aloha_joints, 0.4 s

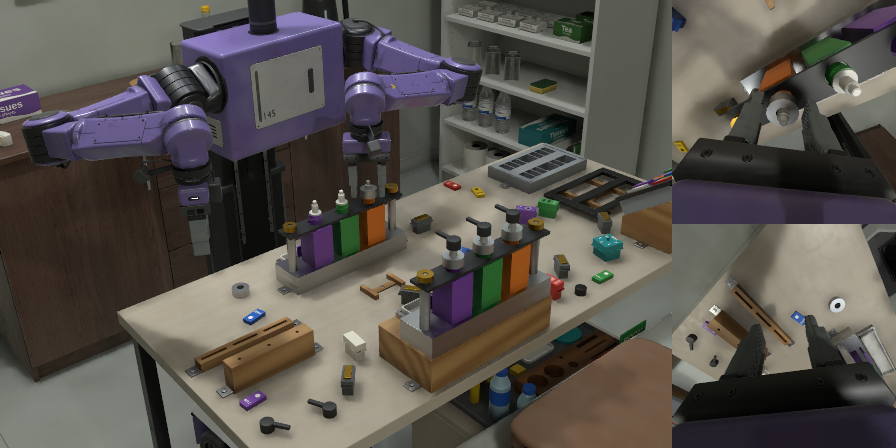R joints 147 92 44 117 -42 -126 13, 400 -420 201, 0 0 -100, -84 54 0, 50. L joints 79 20 102 109 -52 -127 -90, 393 -10 156, 0 0 -100, -68 -74 0, 47. Torso joints 736. Base. Camera 1576 -1066 926, -68 56 -47, 65 76 -5
[1.375, 0.343, 1.784, 1.899, -0.915, -2.213, -1.579, 0.50, 2.559, 1.614, 0.773, 2.045, -0.742, -2.192, 0.223, 0.53, 0.736, 0.000, 0.000, 0.000]

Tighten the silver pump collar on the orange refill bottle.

[1.531, 0.365, 1.637, 1.902, -0.929, -2.003, -0.742, 0.50, 2.557, 1.617, 0.769, 2.047, -0.750, -2.184, 0.219, 0.53, 0.739, 0.000, 0.000, 0.000]
